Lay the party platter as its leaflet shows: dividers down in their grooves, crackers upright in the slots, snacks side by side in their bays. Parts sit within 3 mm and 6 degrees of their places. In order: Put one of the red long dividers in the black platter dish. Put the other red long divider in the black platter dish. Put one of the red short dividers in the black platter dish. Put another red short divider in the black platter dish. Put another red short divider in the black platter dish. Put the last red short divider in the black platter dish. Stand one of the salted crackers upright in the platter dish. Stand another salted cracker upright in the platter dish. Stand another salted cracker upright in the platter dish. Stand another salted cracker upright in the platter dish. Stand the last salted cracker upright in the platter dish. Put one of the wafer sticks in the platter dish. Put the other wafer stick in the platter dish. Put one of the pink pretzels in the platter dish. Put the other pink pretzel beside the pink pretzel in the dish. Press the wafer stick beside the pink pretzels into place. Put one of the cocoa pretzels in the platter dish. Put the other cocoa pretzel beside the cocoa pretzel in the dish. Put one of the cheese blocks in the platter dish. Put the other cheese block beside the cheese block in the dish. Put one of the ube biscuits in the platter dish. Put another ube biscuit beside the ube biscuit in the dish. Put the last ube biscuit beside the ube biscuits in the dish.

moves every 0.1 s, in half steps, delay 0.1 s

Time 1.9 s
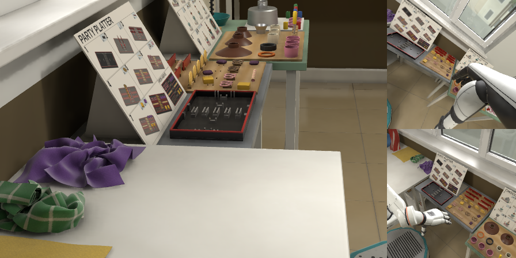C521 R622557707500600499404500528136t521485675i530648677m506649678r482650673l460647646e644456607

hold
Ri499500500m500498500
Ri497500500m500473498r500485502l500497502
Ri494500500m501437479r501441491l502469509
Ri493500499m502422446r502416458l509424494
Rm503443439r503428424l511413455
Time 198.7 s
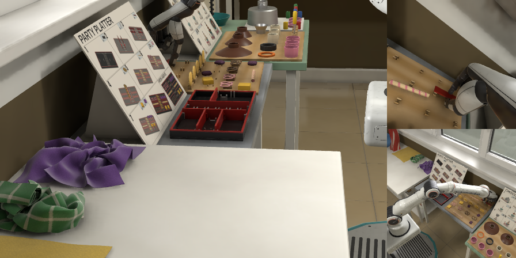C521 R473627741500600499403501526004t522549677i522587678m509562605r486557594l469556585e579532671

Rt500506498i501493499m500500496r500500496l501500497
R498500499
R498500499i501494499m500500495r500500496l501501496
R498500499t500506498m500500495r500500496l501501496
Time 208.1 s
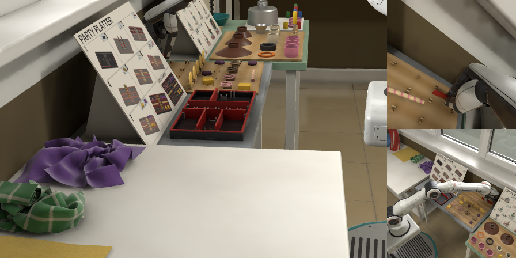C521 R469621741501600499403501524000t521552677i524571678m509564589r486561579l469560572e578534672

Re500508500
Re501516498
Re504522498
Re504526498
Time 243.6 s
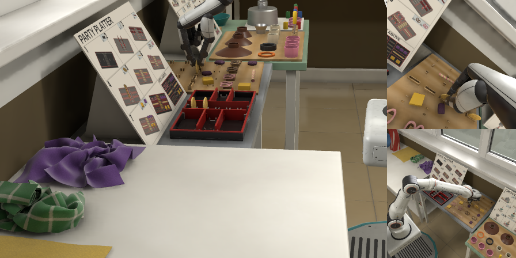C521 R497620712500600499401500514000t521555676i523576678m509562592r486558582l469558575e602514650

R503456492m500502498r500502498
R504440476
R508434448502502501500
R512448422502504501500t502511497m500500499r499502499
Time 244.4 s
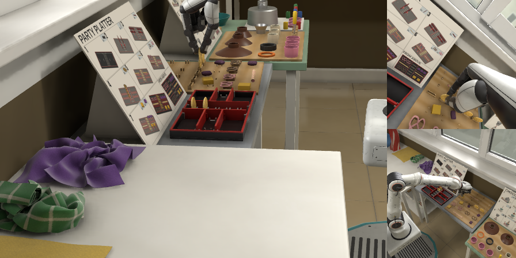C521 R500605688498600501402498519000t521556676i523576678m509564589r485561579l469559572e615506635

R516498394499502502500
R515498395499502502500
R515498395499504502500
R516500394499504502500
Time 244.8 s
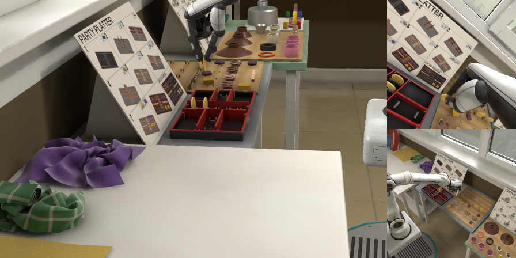C521 R503605665496600502402496521000t521556676i523576678m509564589r485561579l469559572e626503625

R516500394499502502500
R515500395498502503500
R515500395498504503500
R516510398497504501500
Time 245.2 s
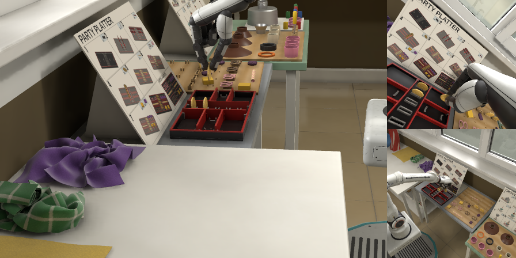C521 R506606642493600503403493524000t521556676i523576678m509564589r485561579l469559572e636502620

R512524410497504501500
R511540428
R509546446
R504538467497500501500
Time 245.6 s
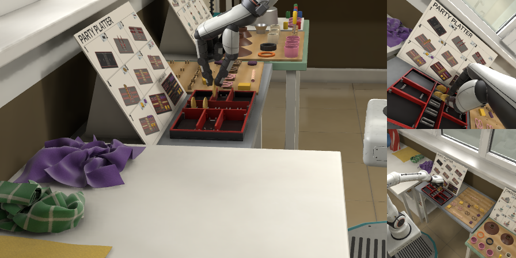C521 R508611624493600503404492526000t521556676i523576678m509564589r485561579l469559572e639502621

R503520485
R501504498
hold
hold
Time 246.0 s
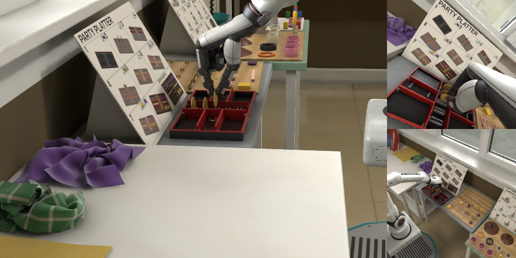C521 R509615621492600503404492526000t521556676i523576678m509564589r485561579l469559572e636502621

hold
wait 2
R501500503
R501500506
hold
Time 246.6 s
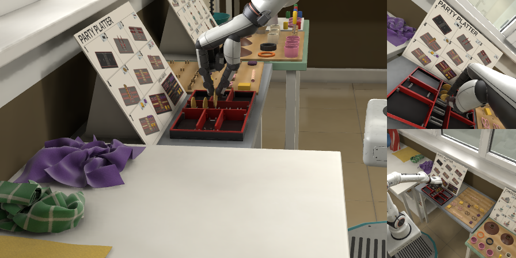C521 R509615622492600502404492527000t521556676i523576678m509564589r485561579l469559572e636502621

Rt503511496i502489496
hold
hold
R501502498501500498500
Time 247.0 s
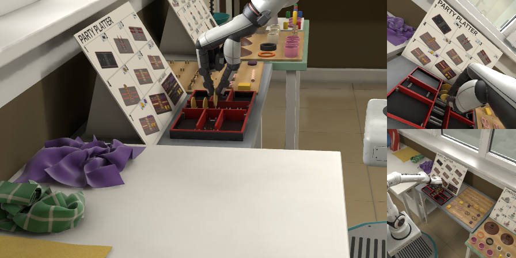C521 R509615622492600502404492527000t522556676i524575678m509564589r485561579l469559572e636502621

R503504495
R502506497
R503508499
R502510501
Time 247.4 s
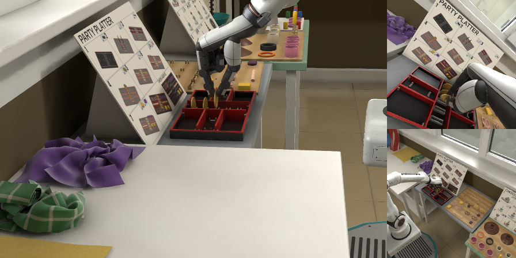C521 R509616621493600503404492527000t522556676i524575678m509564589r485561579l469559572e636502621

R502510501
hold
hold
hold
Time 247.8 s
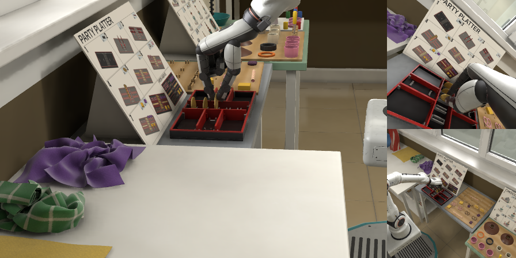C521 R509618621493600503404493526000t522556676i524575678m509564589r485561579l469559572e635502621

hold
hold
R500504500
R500508500
R502510501
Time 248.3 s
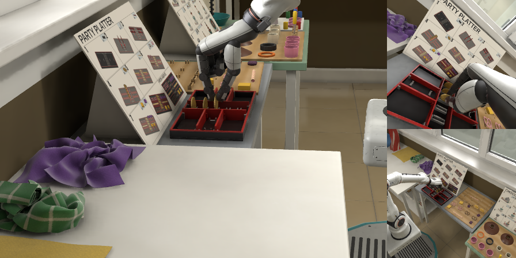C521 R509619621493600503404492526000t522556676i524575678m509564589r485561579l469559572e634502621

R502506501
hold
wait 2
Rt501506498i500495498
Rt499500500i500499500
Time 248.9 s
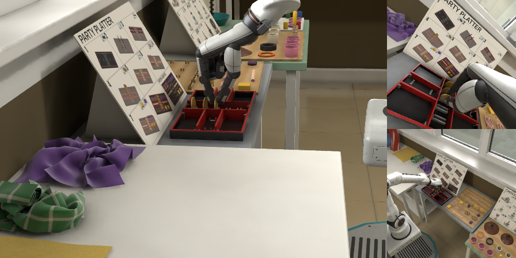C521 R509620621493600503404492527000t522556676i524575678m509564589r485561579l469559572e633502620

Rt500499500i500501500
Rt500498500i500501500
Rt501498500i500502500
Rt501497500i500503500
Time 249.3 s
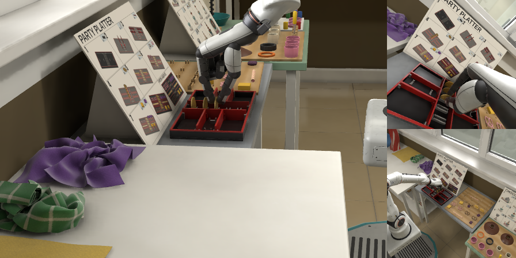C521 R509620621493600503404492527000t521554676i524577679m509564589r485561579l469559572e633502620

Rt501497500i500504500
Rt500498500i499505500m500500503r500499502l500499502
Rt499500500m500498510r500497509l501497508
Ri499502500m500500508r500499507l501498505
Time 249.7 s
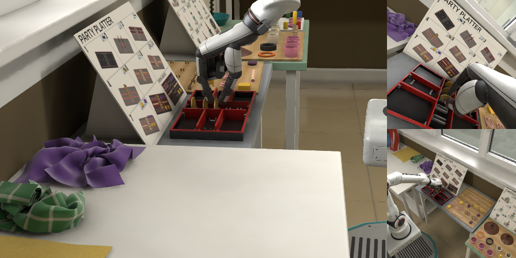C521 R509620621493600503404492527000t522550676i523581678m509564590r485561580l469559573e633502620

R502498501m500500504r500499504l502497505
R504494500m500498506r501498505l501498504
R505482503t500499500
R505464508m499500507r500498504
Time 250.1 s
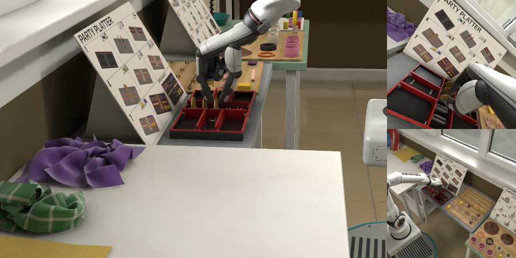C521 R509620621493600503404492527000t521551676i523583678m509562598r486558588l470555580e634502621

R498462532499500497500m499501503r500500503l500500502
R493474569499498497500l500501502
R490490593499496497500m500500501r500501502
R490496601
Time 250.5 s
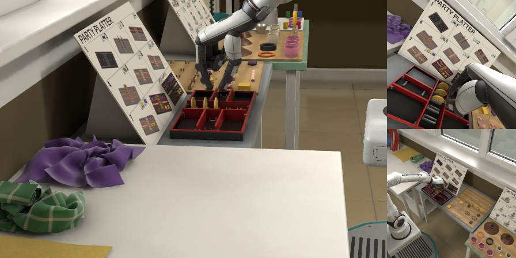C521 R509614628494600502404494526001t521550676i523583678m509561605r486557593l470555583e637502621

R491496599500498500500l501500501
R494498598501496498500
R493498600
R492498602501498498500
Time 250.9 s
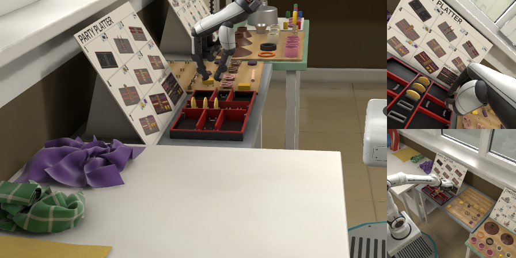C521 R507613650496600501403496523001t521550676i523583678m509561605r486557594l470555585e631502622

R492498604501496498500
R491498606
R491500606503498499500
R491498606501498498500
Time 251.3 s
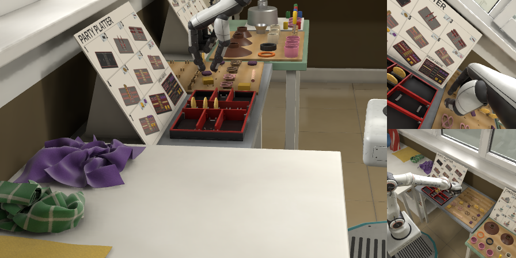C521 R505613672497600500402497520001t521550676i523583678m509561605r486557594l470555585e622503627

R491498603501496498500
R491498603
R492498602501498498500
R492498602501498498500
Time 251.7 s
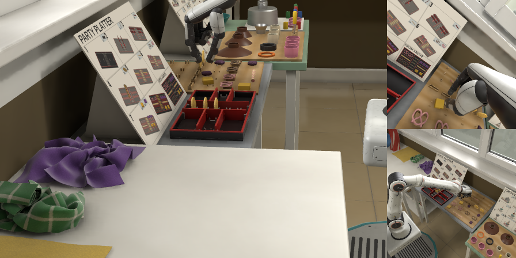C521 R503613695498600499402498518001t521550676i523583678m509561605r486557594l470555585e613507638

R491498603503498499500
R492500597502498501500
R492500590500498500500
R493504569
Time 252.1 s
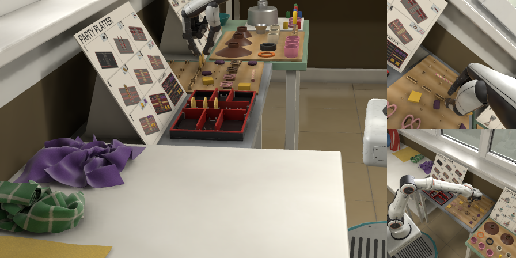C521 R501613717500600499401500516001t521550676i523583678m509561605r486557594l470555585e604513650

R496506550503498499500
R499502523
R500498507
hold
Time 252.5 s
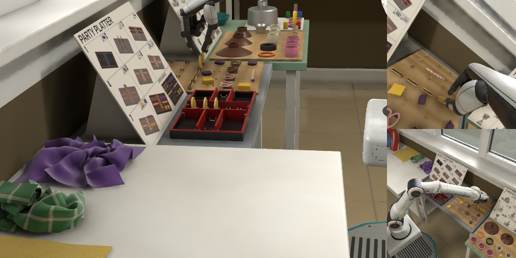C521 R500614729501600499401501514001t521550676i523583678m509561605r486557594l470555585e600518658

hold
hold
hold
hold
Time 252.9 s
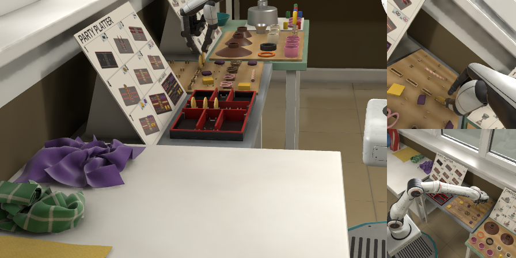C521 R499614729500600499401501514001t521550676i523583678m509561605r486557594l470555585e600518658

R500498496
hold
R500496496
hold
hold
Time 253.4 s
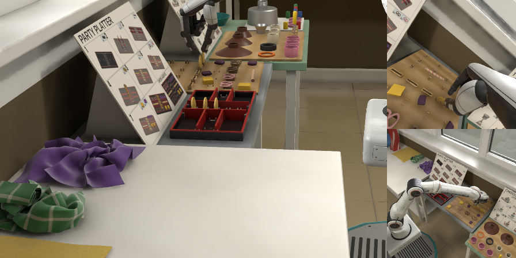C521 R499614728500600500401500514001t521550676i523583678m509561605r486557594l470555585e600518657

R503502499
R504514498499500502500t500498500i499502499
R504528498
R504530498
